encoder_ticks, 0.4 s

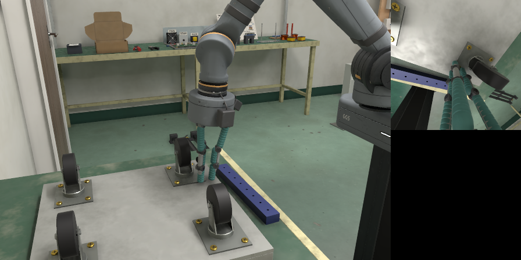R joints -37 58 33 114 -8 33 -101, 533 -37 826, 9 -3 -100, 94 -32 10, 19. Torso joints 696. Base. Camera 754 651 1215, -26 -90 -36, -96 29 -2
1628,2706,2422,3341,1959,2418,897,19,696,0,0,2048

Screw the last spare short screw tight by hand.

1689,2663,2409,3365,2025,2417,495,0,695,0,0,2048
